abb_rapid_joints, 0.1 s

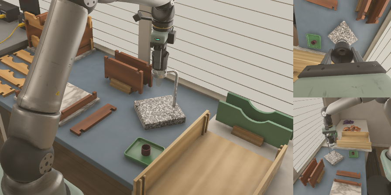R joints -12 30 -13 81 7 69 68, 611 34 1000, 0 0 -100, 94 34 0, 58. Torso joints 457. Camera -256 -542 1583, 66 48 -58, 60 -80 4
MoveAbsJ [-12.4,30.5,-13.4,81.3,7.2,68.9,68.1], vmax, fine, tool0;
g_MoveTo 57.9;
Set_torso [457.3];

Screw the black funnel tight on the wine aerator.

MoveAbsJ [-16.3,30.9,-19.1,81.6,10.3,69.0,92.9], vmax, fine, tool0;
g_MoveTo 48.0;
